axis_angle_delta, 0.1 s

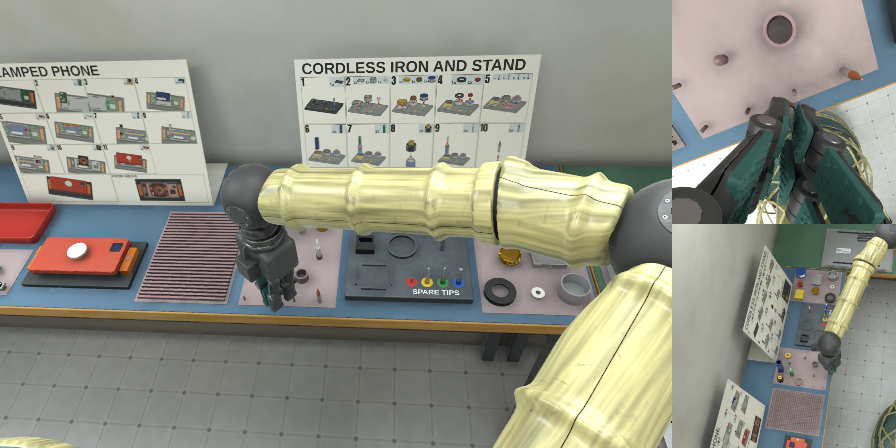R 516 149 53, -1 0 -100, -23 -97 0, 6. Camera 181 -227 755, 54 39 -74, 52 -85 -7

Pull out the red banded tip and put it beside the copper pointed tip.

position: 0.8 -0.4 -0.5; rotation: -0.23 0.40 -0.89 0.1; gripper: 0.0
